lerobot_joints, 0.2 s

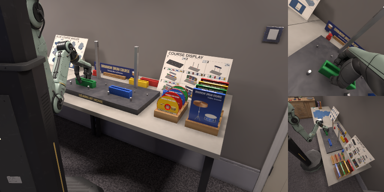R joints 2 4 133 -18 -104 20, 517 -58 60, -1 -1 -100, 85 -52 0, 30, tips 19 30 148, 31 78 150, 8 80 150, -14 52 67. Torso joints 544. Base. Camera -652 -425 485, 91 -4 -41, -2 -100 4
{"j1.pos": 1.5, "j2.pos": 3.6, "j3.pos": 133.3, "j4.pos": -18.5, "j5.pos": -103.5, "j6.pos": 20.0, "grip.pos": 26, "thumb_x.pos": 19.5, "thumb_y.pos": 29.5, "thumb_z.pos": 148.4, "index_x.pos": 31.0, "index_y.pos": 78.5, "index_z.pos": 149.8, "middle_x.pos": 8.3, "middle_y.pos": 79.5, "middle_z.pos": 149.8, "ring_x.pos": -13.7, "ring_y.pos": 51.5, "ring_z.pos": 67.2, "t1.pos": 544.0, "forward.pos": 0.0, "left.pos": 0.0, "turn_left.pos": 0.0}

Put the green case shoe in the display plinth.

{"j1.pos": 1.5, "j2.pos": 3.6, "j3.pos": 133.3, "j4.pos": -18.5, "j5.pos": -103.6, "j6.pos": 19.9, "grip.pos": 24, "thumb_x.pos": 19.5, "thumb_y.pos": 29.4, "thumb_z.pos": 148.5, "index_x.pos": 31.0, "index_y.pos": 78.5, "index_z.pos": 149.8, "middle_x.pos": 8.3, "middle_y.pos": 79.5, "middle_z.pos": 149.8, "ring_x.pos": -13.7, "ring_y.pos": 51.6, "ring_z.pos": 67.1, "t1.pos": 543.9, "forward.pos": -0.1, "left.pos": 0.0, "turn_left.pos": 0.0}
